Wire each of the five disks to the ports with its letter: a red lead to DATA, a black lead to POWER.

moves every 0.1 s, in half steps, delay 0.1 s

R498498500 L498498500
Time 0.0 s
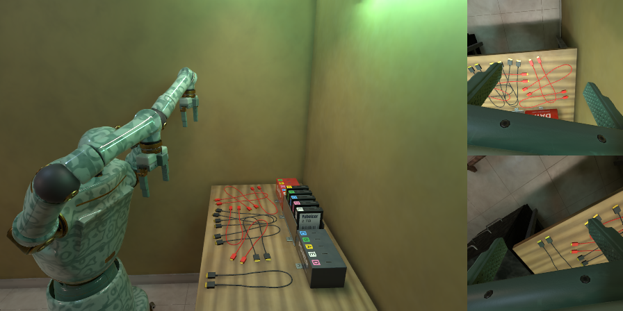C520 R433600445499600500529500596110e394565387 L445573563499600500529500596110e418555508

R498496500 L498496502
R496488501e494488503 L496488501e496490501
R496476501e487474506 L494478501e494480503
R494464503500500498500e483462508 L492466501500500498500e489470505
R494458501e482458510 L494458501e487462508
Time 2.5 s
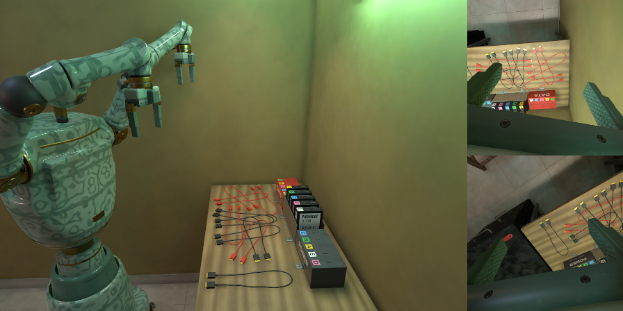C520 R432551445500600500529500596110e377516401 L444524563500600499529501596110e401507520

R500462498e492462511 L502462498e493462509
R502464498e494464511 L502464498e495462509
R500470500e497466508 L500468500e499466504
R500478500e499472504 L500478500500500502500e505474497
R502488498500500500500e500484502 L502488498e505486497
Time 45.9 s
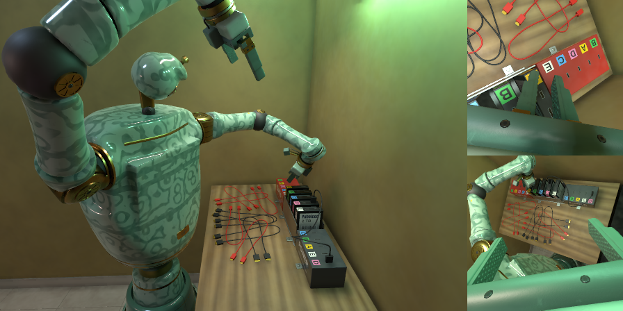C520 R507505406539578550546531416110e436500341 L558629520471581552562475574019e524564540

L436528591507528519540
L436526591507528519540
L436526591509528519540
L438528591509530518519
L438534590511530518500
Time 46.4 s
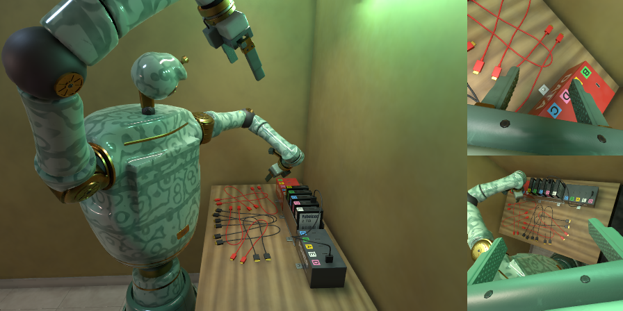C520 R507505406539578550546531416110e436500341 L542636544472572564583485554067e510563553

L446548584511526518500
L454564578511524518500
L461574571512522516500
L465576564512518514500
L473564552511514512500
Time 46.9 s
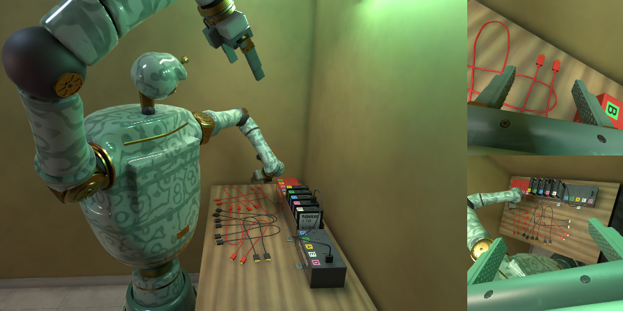C520 R507505406539578550546531416110e436500341 L528651566478560577595495532077e505563556

L482546538506512508500
L490524518
L496506505500502500500
L498500499500500500500
hold
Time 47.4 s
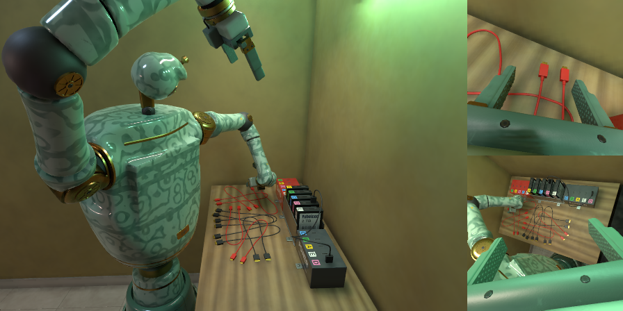C520 R507505406539578549546531416110e436500341 L524661574481554582597500523077e508568554

L500500500500500500460
L497506510500500500460
L495514522500500500472
L492522531
L491526535
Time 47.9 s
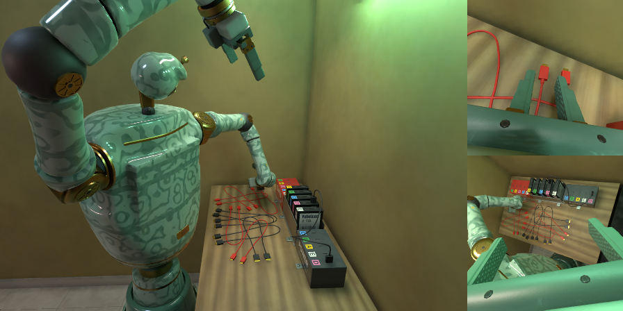C520 R507505406539578550546531416110e436500341 L523663576480554582597500523028e509569554

L490526539
L491526535
L495526523
L496526511
L499522504
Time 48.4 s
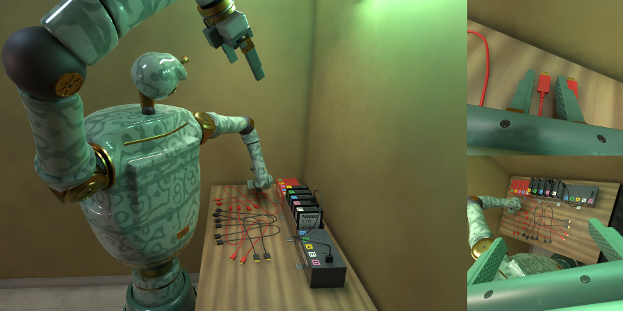C520 R507505406539578549546531416110e436500341 L521670585480554582597500523028e510572552

L500512500
L501504498e511502491
Le508498494
hold
L500502500500498500472
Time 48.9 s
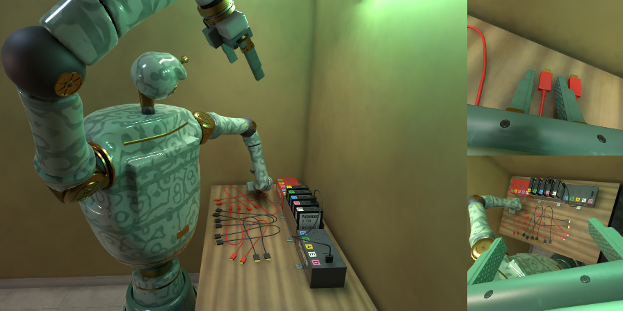C520 R507505406539578550546531416110e436499341 L521673586480554582597500523028e512574550

hold
hold
hold
hold
hold
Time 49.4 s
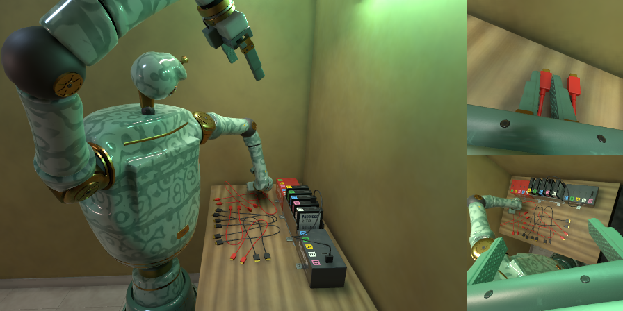C520 R507505406539578550546531416110e436500341 L521673585479554582597501524015e512574550

hold
hold
hold
hold
L500476500498496493500
L505450497500490485500
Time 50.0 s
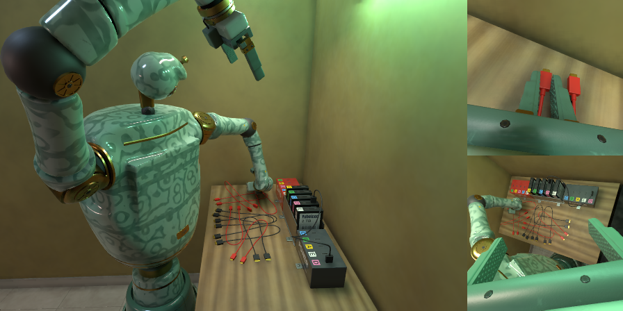C520 R507505406539578550546531416110e436500341 L521673585479554582597501524015e512574550

L523430488503482478500
L545426477508476475500
L570434463510474476500
L585446456514472477500
L591454451515472478500
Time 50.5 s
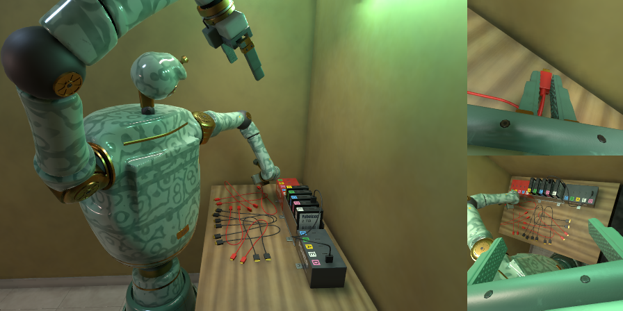C520 R507505406539578549546531416110e436500341 L530657581477555580590482539015e508566555

L588458452516472476500
L582460454516474476500
L574462458515476473500
L561468467513476471500
L549472478512476470500
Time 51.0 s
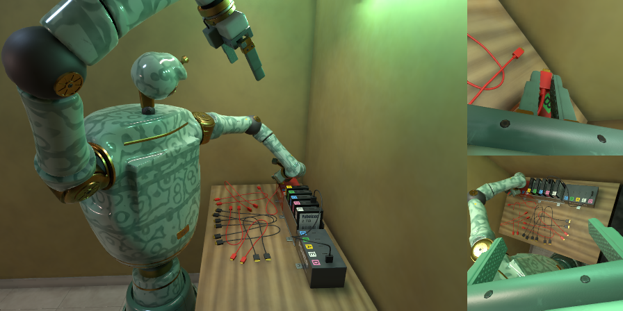C520 R507505406539578549546530416110e436500341 L552647569468551580572458555015e519571545

L539474483510478469500
L535476484510478469500
L527482488508478469500
L519486493506478466500
L511490497506478466500
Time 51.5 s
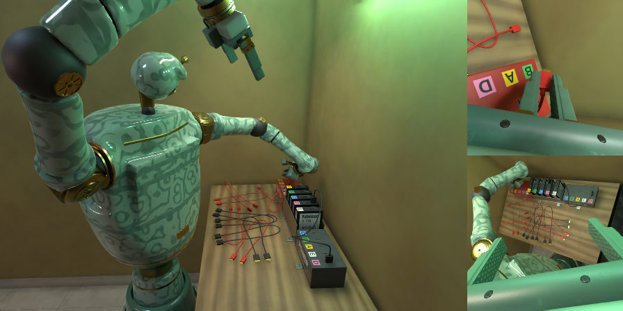C520 R507505406539578549546530416110e436500341 L562641564466552578547438562015e524571539

L506492500504480468500
L506494500504480468500
L506494500504478468500
L504494501504478468500
L501494504502478467500
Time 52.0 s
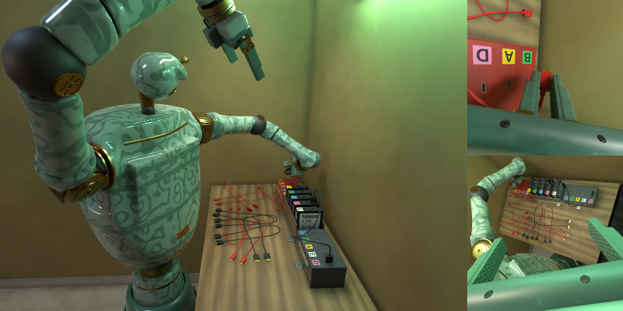C520 R507505406539578550546531416110e436500341 L565639564468559574514426565015e523569541

L496496505500478466500
L494496506500478466500
L496494507499478468500
L496494507499476468500
L496496507499476468500
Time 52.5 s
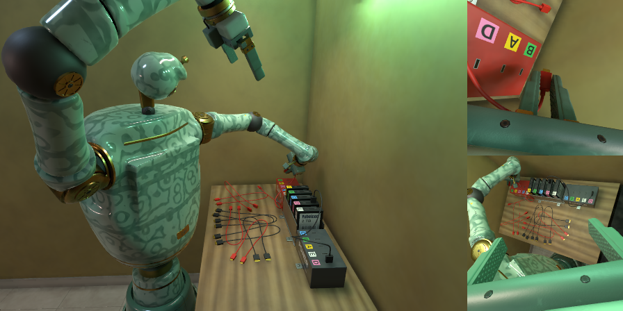C520 R507505406539578550546531416110e436500341 L565638565472568568475427563015e519566546

L493496508499476468500
L496496507499476468500
L496496507499476468500
L496496507499476470500
L494494506497476470500
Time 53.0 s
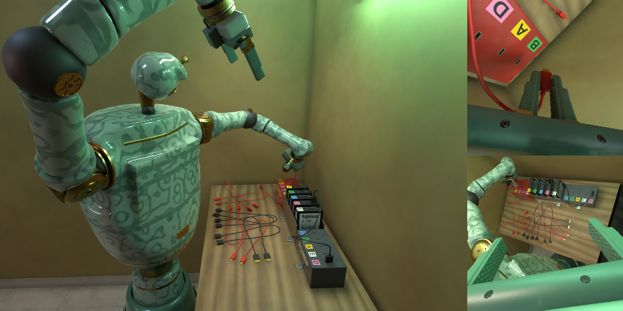C520 R507505406539578550546531416110e436500341 L564637567479575562442439554015e513564551

L494494506497474470500
L496494507497474470500
L498496508497474470500
L498496508497474470500
L498494506496474472500
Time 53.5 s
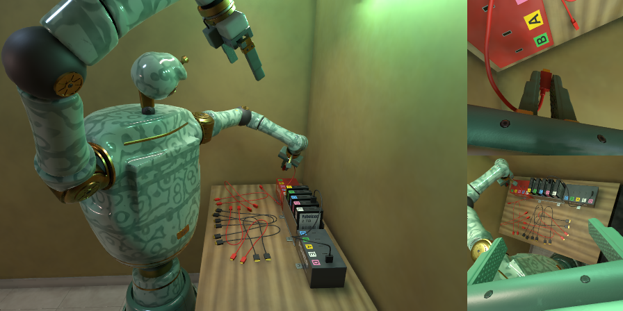C520 R507505406539578550546531416110e436500341 L563636568486581557419457540015e507561556

L499494504496474472500
L501494503496474472500
Re500500500 L505498504496472472500e482502509
L514516502494472473500
L525534502494474473500
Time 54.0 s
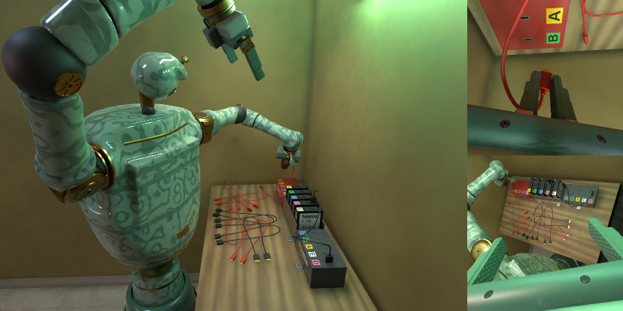C520 R507505406539578550546531416110e436500341 L563634570495585552403484517015e501560559

L529546503496478480500
L527544502497484484500
L516528501499492491500
hold
hold
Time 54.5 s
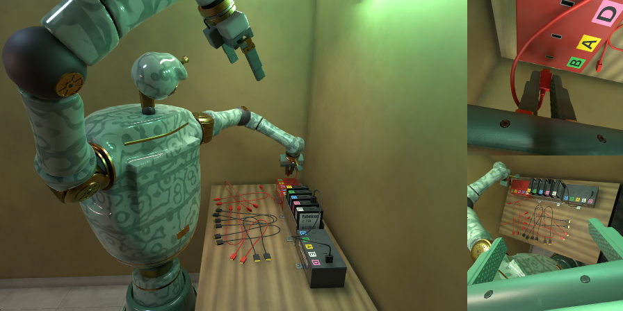C520 R507505406539578549546531416110e436500341 L570644570501588548400501499015e506562556

hold
hold
L497510495499500497500
L494520492
L495520494
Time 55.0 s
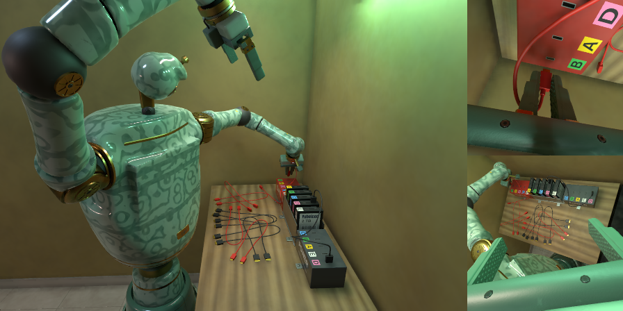C520 R507505406539578549546531416110e436500341 L569645570501588548400502499015e506562556

L499514497
L500514500
L500516500
L498518499
L500522500
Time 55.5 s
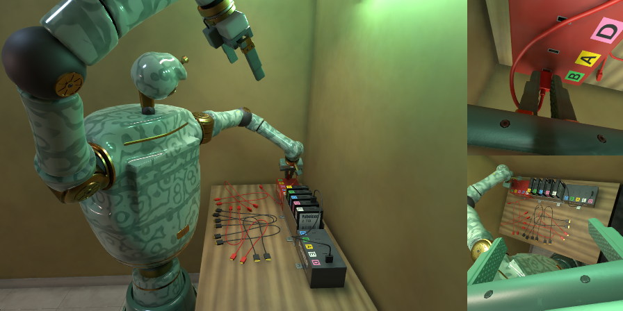C520 R507505406539578550546531416110e436500341 L569649569502588548400502499015e508563555

L500524500
L500524500
L500526500
hold
hold
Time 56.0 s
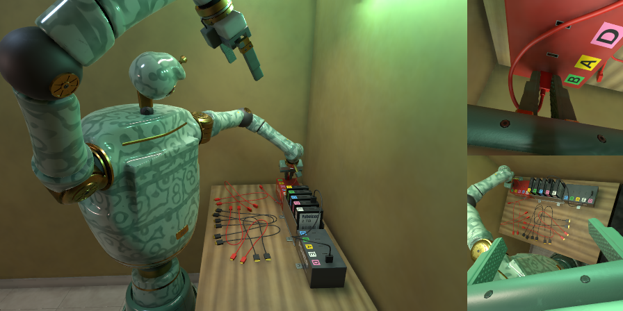C520 R506505405539578550546531416110e436500341 L569651569502587550400502499015e509563554

L500524500
L500512500
L500500500
L500498500
hold
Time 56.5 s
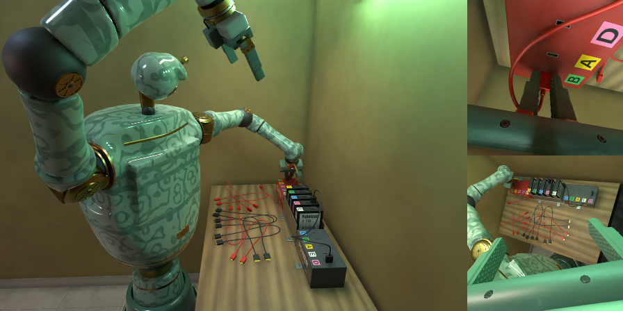C520 R507505406539578549546531416110e437500341 L569651569501588548400502499015e508563554

hold
hold
L500498500500498500511
hold
L500498500
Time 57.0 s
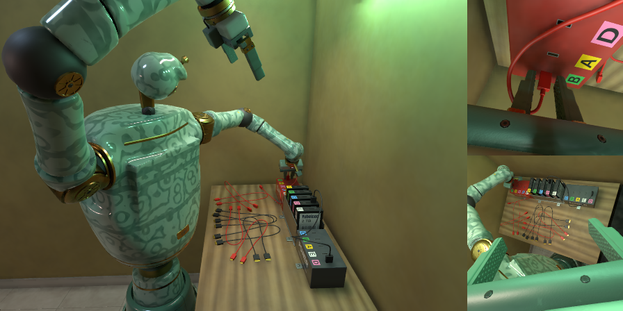C520 R507505406539578549546530416110e436500341 L569651569501588548400502499026e508563554

hold
L499494497
L499476489
L498454479500502500500
L494430465501506504500
L489418463501510511500
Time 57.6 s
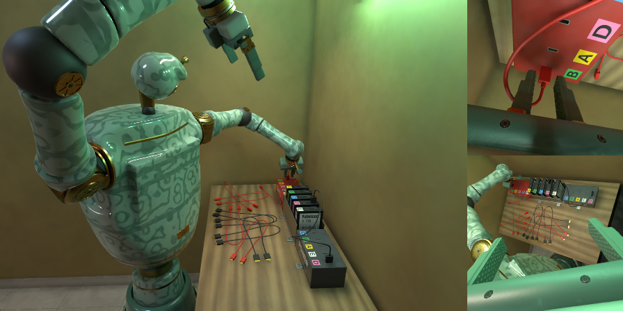C520 R507505406539578549546531416110e436500341 L569646567502588548400502499026e506562556

L483438474503518518500
L478470489505524523500
L477488499506528527500
L477492501506528529500
L473492500506526529500
